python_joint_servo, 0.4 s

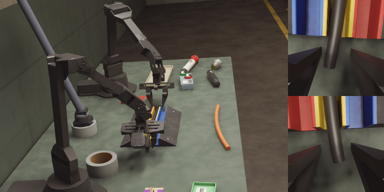R joints 48 5 128 20 33 126, 269 -178 20, 3 32 -95, 100 -6 1, 39. L joints 45 9 121 18 41 118, 289 177 23, -3 -26 -96, -100 7 1, 37. Camera 448 -1539 746, -12 93 -36, 99 8 -10
right.servo_j([0.843, 0.096, 2.239, 0.357, 0.572, 2.194])
right.gripper.move(0.039)
left.servo_j([0.793, 0.163, 2.114, 0.319, 0.719, 2.067])
left.gripper.move(0.037)

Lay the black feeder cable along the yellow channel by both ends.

right.servo_j([0.843, 0.085, 2.239, 0.343, 0.599, 2.213])
left.servo_j([0.793, 0.155, 2.114, 0.308, 0.743, 2.081])
left.gripper.move(0.040)
